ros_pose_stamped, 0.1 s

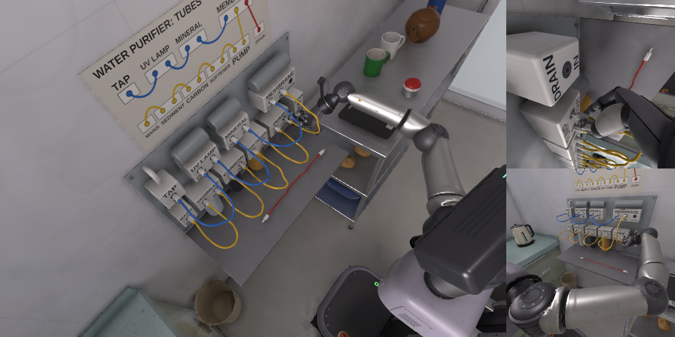R 634 -246 1000, 67 74 2, -6 9 -99, 2, tips 12 29 104, 13 50 105, 5 38 53, -8 36 47. Base. Camera 211 270 1786, 43 -31 -85, -75 -65 -15
pose: {position: {x: 0.6337, y: -0.2463, z: 0.9999}, orientation: {x: -0.637, y: 0.285, z: -0.221, w: 0.681}}
gripper: {position: 0.0025}
thumb: {thumb_x: 0.0121, thumb_y: 0.0289, thumb_z: 0.1042}
index: {index_x: 0.0130, index_y: 0.0503, index_z: 0.1053}
middle: {middle_x: 0.0054, middle_y: 0.0377, middle_z: 0.0528}
ring: {ring_x: -0.0082, ring_y: 0.0365, ring_z: 0.0469}
base: {forward: 0.0000, left: 0.0000, turn_left: 0.000}

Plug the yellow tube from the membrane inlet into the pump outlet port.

pose: {position: {x: 0.6349, y: -0.2461, z: 0.9994}, orientation: {x: -0.637, y: 0.287, z: -0.221, w: 0.680}}
gripper: {position: 0.0000}
thumb: {thumb_x: 0.0142, thumb_y: 0.0426, thumb_z: 0.0992}
index: {index_x: 0.0159, index_y: 0.0369, index_z: 0.1002}
middle: {middle_x: 0.0054, middle_y: 0.0378, middle_z: 0.0527}
ring: {ring_x: -0.0082, ring_y: 0.0366, ring_z: 0.0469}
